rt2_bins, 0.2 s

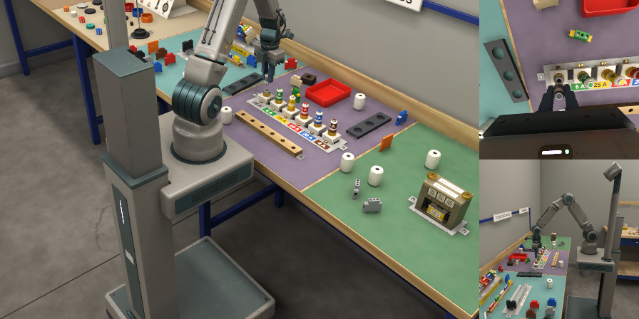R 506 186 103, 0 0 -100, 0 -100 0, 20. Base. Camera -608 -948 968, 52 59 -62, 77 -64 3

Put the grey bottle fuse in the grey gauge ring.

0 129 128 121 128 128 128 254 128 128 128
